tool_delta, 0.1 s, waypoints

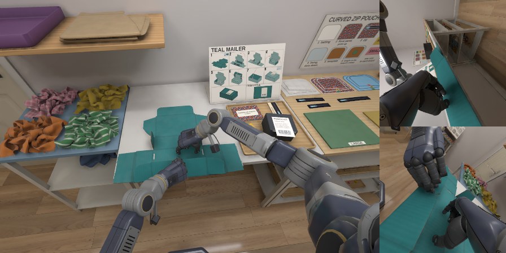R -10 653 429, -1 100 8, -100 0 -9, 39, tips 14 10 124, 14 84 126, 6 44 74, -10 40 66, -21 39 60. L -59 626 346, -15 57 81, -98 1 -19, 3, tips 14 -32 125, 16 -57 124, 6 -44 74, -10 -40 66, -22 -39 60. Base. Head -7 49. Camera 1490, 0 75 66, 100 0 0

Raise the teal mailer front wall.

R503500515500502499499t501502500i502503500m500500500l500499499 L507504516498501501503t500500500i498493502m500500501r500500500l500500500 B500500500 E501500
